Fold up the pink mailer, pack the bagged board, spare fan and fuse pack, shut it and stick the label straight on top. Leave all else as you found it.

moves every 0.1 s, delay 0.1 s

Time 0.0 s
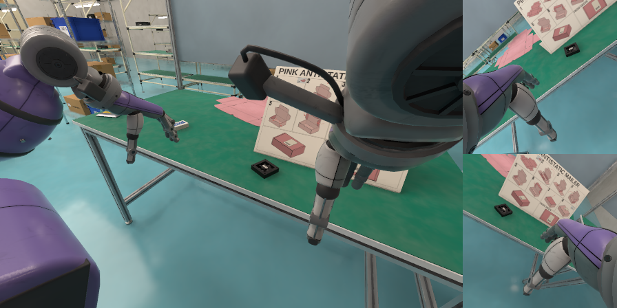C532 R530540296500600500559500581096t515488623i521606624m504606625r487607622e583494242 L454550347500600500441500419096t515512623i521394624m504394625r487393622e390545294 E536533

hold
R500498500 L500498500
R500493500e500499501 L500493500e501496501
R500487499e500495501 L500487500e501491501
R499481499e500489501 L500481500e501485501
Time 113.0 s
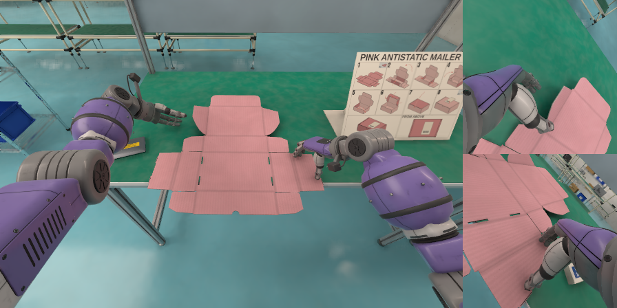C549 R562621348503600503456499590085t515494625i521597626m504593625r487597622e591584256 L452607395590541515541436435074t515498624i521409626m504409625r488408622e432561297 E500550

hold
hold
hold
hold
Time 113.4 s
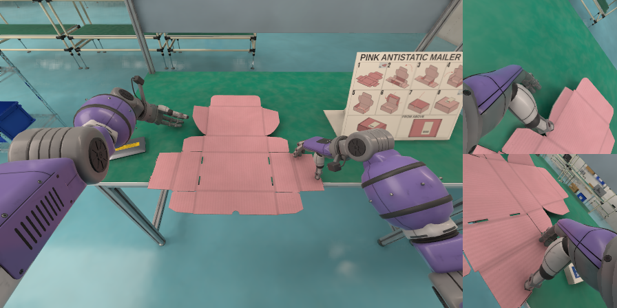C549 R562621348503600503456499590085t515494625i521597626m504593625r487597622e591584256 L453609396589542516541436435074t515498624i521409626m504409625r488408622e434553302 E500550

hold
L514503500
L527504498501501500500
L536505497501502500500
L535501498501502500500
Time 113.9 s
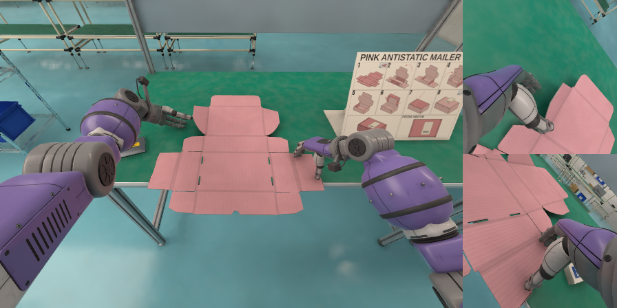C549 R562621348503600503456499590085t515494625i521597626m504593625r487597622e591584256 L458610395589542515541437434074t515498624i521409626m504409625r488408622e436561298 E500550

L535500499501501500500
L534499499502501500500
L532494498503502501500
L529489496505503501500
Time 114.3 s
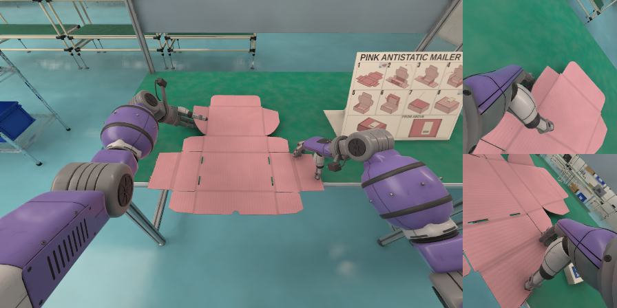C549 R562621348503600503456499590085t515494625i521597626m504593625r487597622e591584256 L471610394590542515540438432074t515498624i521409626m504409625r488408622e442568295 E500550

L519480494508504501500
L508473491511505501500e492519484
L500463482515507502500e474521478
L498459471517509503500e465522472
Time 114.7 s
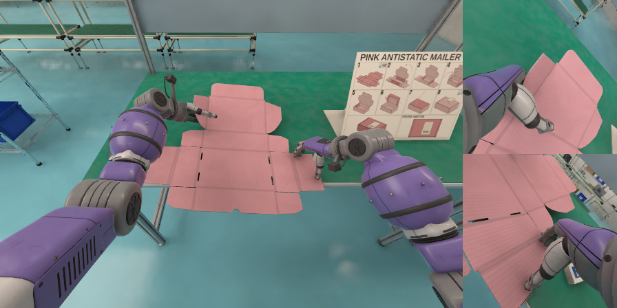C549 R562621348503600503456499590085t515494625i521597626m504593625r487597622e591584256 L479601391589542515538447424075t515498624i521408625m504409625r488408622e443575290 E500550

L498460460518510503500e467523466
L499465453519510503500i500502500e472524461
L498477449519510502500
L497486444518510502500
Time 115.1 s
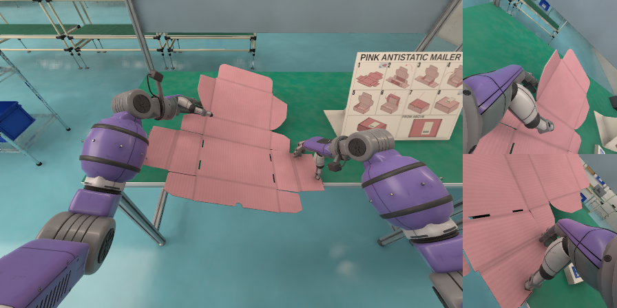C549 R562621348503600503456499590085t515494625i521597626m504593625r487597622e591584256 L478585376589543515530470409075t515498624i521407625m504409625r488408622e430585277 E500550

L498497441516509502500i501503500
L499504441514508502500m499506500r500501500
L500512442511507502500m499507500
Rt504510501i499497500 L500519443510507501500m499506500
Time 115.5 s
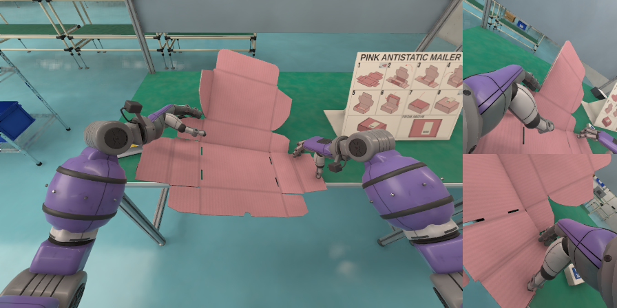C549 R562621349503600503455498589081t511497625i522594626m504593625r487598622e592584256 L476582352589543516520494402077t515498624i521408625m505405625r487407622e421593255 E500550

L499526448510507501500i500501500r501505500
R503520497498502499500t506509501 L500534449510507501500i499499500r502508501
Rt506507501i499497500m500501500 L500539455507505501500r503508501
Rt508505501i498498500m500502500 L502544458504504500500r503510501
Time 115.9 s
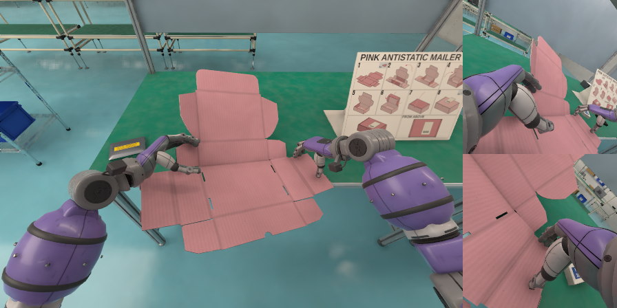C549 R562621348502600503455498589081t507498624i522595626m504593625r487597622e592583256 L475590330589543516512510401074t515498624i521410625m505409625r485402621e415595230 E500550

R500501502500500500500t506505501 L501486519498499500500r503508501e504503521
R500501501500500501500 L502469536m498501500e507507540
Rm499501501
L499505500498500500500m499499500
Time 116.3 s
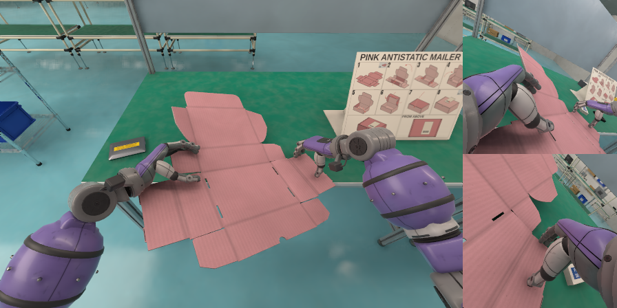C549 R562620348503600503454498589078t513501625i521593626m504595625r487598622e591583255 L475590329589543516512512401073t515498624i521409625m504411625r488412622e414595229 E500550

Lr501499500
Rt502495499i500504499m500502500 Lm500498500r501498500
Rt502493499 Lr501497500
R500502500t503493499 Lm500498500r501497500
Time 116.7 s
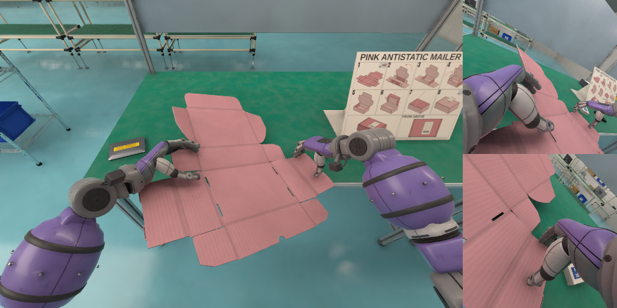C549 R562620348502600503455498589078t513501625i521594626m504595625r487598622e591583255 L475591329589543515512510401073t515498624i521409625m503411625r488412622e414595229 E500550

Rt502494499 Lm500498500r501497500
Rt502496500
Rt501498500 Lr501497499
R500501500502500501500
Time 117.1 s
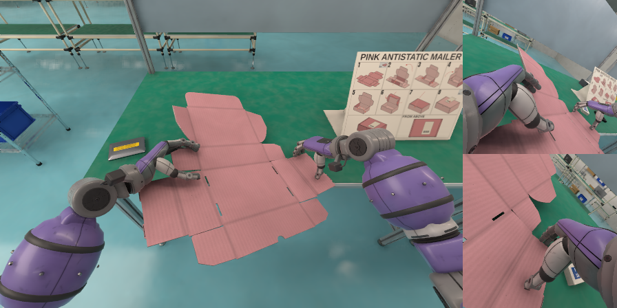C549 R562621348502600503455498589088t516494624i521597625m504597625r487598622e591583255 L475591329589543515512510401075t515498624i521409625m504408625r488410622e414595229 E500550

R501501499504500502500t500501500 Lr500497499
R501501498507500503500
R501501497508500504500t500503501
R501502498507500504500t499504501 L500500504500501500500
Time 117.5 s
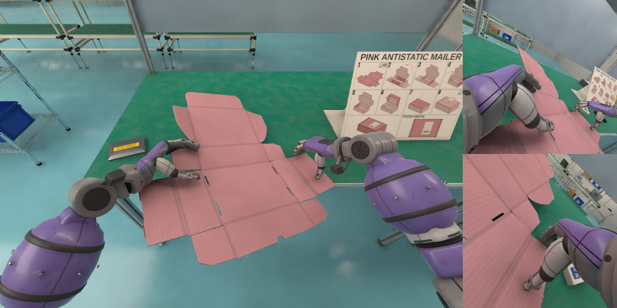C549 R562620348500600508455493589089t516493624i521597625m504597625r487598622e592584253 L475591329589543515512510401075t515498624i521409625m504408625r488408621e414595229 E500550

Rt500505501 L500500512500503500500
Rt499505501 L499500518500504500500
Rt500505501 L498501520500505500500
Rt500506501 L498504519500505500500m500501500
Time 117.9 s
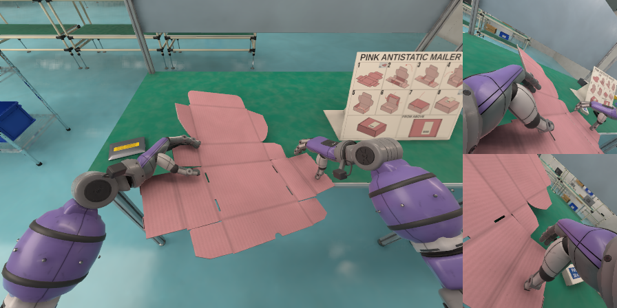C549 R562619348497599513456487589088t515494624i521597625m504597625r487598622e592585250 L475591333590543512508510401075t515498624i521409625m504408625r488407621e413594234 E500550

L498508518501506500500m500501500r500500501
Rt500506501 L497511518501506500500m500501501
Rt500506501 L497511517500505500500m500500501
L497511518500505500500r500501500
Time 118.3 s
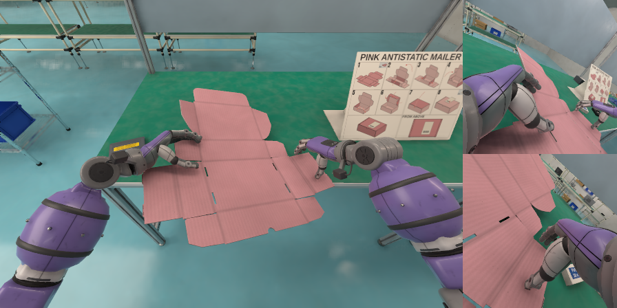C549 R562619348497599513456487589086t515496624i521597625m504597625r487598622e592585250 L474594340590543505500511401074t515498624i521409625m504409625r488407622e412592243 E500550

L498512518500505500500
Rt501505501 L498512518500505500500
L499512518500505501500
R500506499 L499512519500505501500m500499499
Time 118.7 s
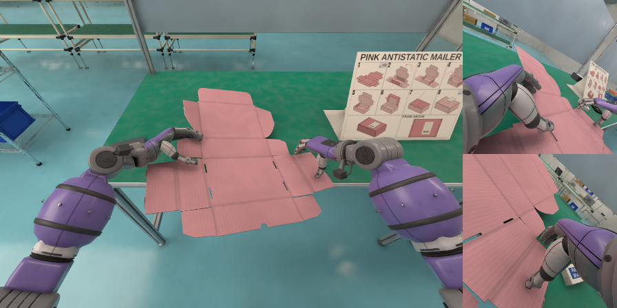C549 R562619348497599513456487589085t514497624i521597625m504597625r487598622e592584250 L473598347591542498493511401074t515498624i521409625m504409626r487408622e415591251 E500550

Rt502504500 L500512519500505500500
Rt503503500 L501512519500505500500
L501512519500505501500
Rt504502500 L501512519500506501500m500498500
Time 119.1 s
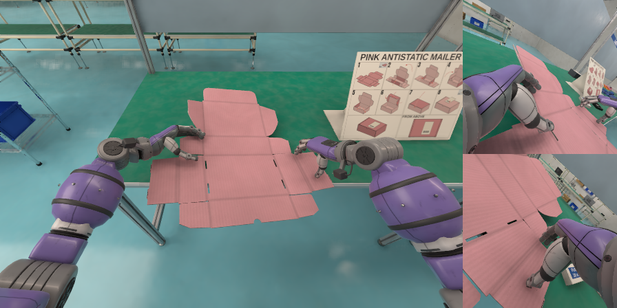C549 R562619348497599513456487589083t513499624i521597625m504597625r487598622e593584250 L472603354590542491485511402074t515498624i521409625m504410625r487408622e419590261 E500550

Rt504501501 L502512519500505500500
L503512519500505500500r501501499
Rt504500501 L503512519500505501500m501498500
L503512517500505501500
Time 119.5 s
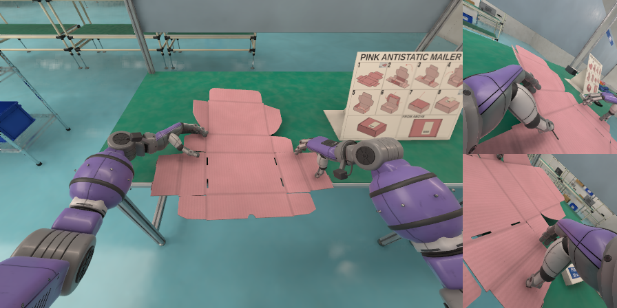C549 R562619348497599513455487589083t514499624i521597625m504597625r487598622e593584250 L473608361589542484478511403074t515498624i521409625m504409625r487408622e424585273 E500550

Rt505500500 L502512513
L501512508500502501500m500498500
L500512504
L500509502r500500501
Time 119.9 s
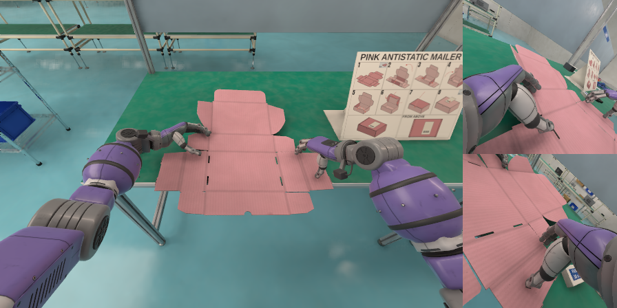C549 R562619348497599513455487589084t514498624i521597625m504597625r487598622e593584250 L474613366588543479472511405074t515498624i521409625m505408625r488409621e430579283 E500550

L500506501
Rt505500500 L500502501500500500500m499499499
Lm499499499
Rt505500501 L500500500m499499500
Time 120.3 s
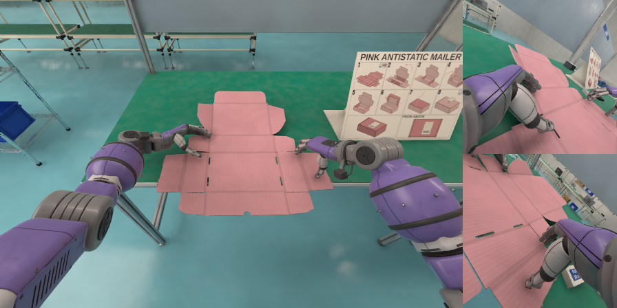C549 R562619348497599513455487589085t514497624i521597625m504597625r487598622e593584250 L474615367588543479472511405075t515498624i521409625m505408625r488408622e431577285 E500550

Lr499500500
hold
Lm499500500
R499503499 Lr501500500
